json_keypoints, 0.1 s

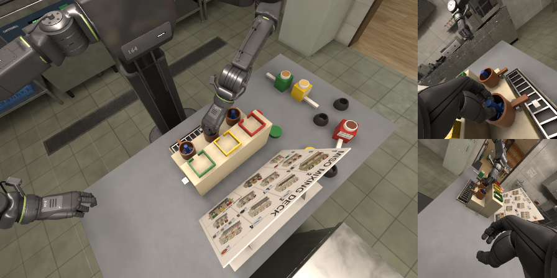R 448 -449 201, 0 0 -100, 34 94 0, 22, tips 13 22 104, 20 57 105, 6 56 105, -9 34 55, -18 33 50. L 456 -1 140, -3 -3 -100, -18 98 -2, 5, tips 13 -31 104, 20 -51 105, 6 -45 105, -8 -36 47, -18 -35 42. Base. Camera 781 -188 750, -43 22 -88, 61 78 -10
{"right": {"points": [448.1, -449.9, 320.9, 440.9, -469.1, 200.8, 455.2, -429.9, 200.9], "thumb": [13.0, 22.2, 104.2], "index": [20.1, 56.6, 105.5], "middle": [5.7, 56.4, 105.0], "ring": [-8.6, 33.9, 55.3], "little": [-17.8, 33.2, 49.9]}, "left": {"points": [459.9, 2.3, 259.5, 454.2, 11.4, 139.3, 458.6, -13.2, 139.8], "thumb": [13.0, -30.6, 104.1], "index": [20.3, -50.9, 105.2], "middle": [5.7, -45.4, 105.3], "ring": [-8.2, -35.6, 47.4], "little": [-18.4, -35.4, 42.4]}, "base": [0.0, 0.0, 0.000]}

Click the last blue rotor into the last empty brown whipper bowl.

{"right": {"points": [448.0, -449.8, 320.9, 440.7, -469.0, 200.8, 455.1, -429.8, 201.0], "thumb": [12.9, 22.3, 104.2], "index": [20.0, 57.3, 105.5], "middle": [5.7, 56.3, 105.0], "ring": [-8.7, 34.0, 55.0], "little": [-18.3, 33.2, 49.4]}, "left": {"points": [459.3, 2.8, 254.9, 454.0, 9.4, 134.7, 457.6, -10.3, 135.2], "thumb": [14.6, -40.6, 101.0], "index": [17.8, -41.5, 101.5], "middle": [5.7, -44.6, 105.1], "ring": [-8.4, -34.9, 48.1], "little": [-18.2, -35.4, 42.3]}, "base": [-0.1, -0.1, 0.000]}
